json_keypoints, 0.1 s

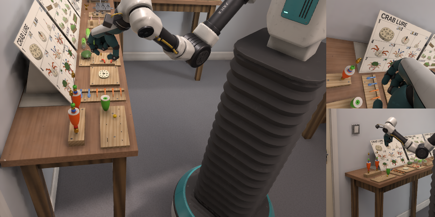R 483 -397 255, 0 0 -100, 27 -96 0, 18, tips 17 24 107, 17 70 108, 6 44 74, -10 40 66, -21 39 59. Base. Camera 949 247 691, -61 -49 -62, -69 72 10
{"arm": {"points": [483.2, -397.3, 375.0, 478.1, -378.9, 255.0, 488.4, -415.3, 255.0], "thumb": [17.0, 23.9, 106.6], "index": [16.8, 70.0, 107.9], "middle": [6.5, 43.7, 73.9], "ring": [-9.7, 40.2, 65.7], "little": [-21.5, 38.8, 59.2]}, "base": [0.0, 0.0, 0.000]}

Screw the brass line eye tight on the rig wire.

{"done": true}
